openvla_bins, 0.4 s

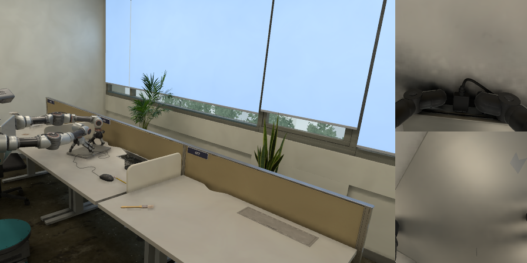R -973 160 2523, -15 81 57, 97 2 22, 126, tips 0 -78 144, 23 102 129, 0 77 145, -23 102 129. L -912 135 2777, -11 94 31, 92 22 -33, 27, tips 0 22 128, 23 -103 129, 0 -22 131, -23 -103 129. Base. Camera 861, 7 -97 -24

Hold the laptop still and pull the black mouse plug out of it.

128 128 128 128 128 128 248 128 129 129 128 128 128 128 126 129 128 128 128 128 128 128 128 128 128 37 128 124 129 128 128 128 128 132 128 128 128 128 128 128 128
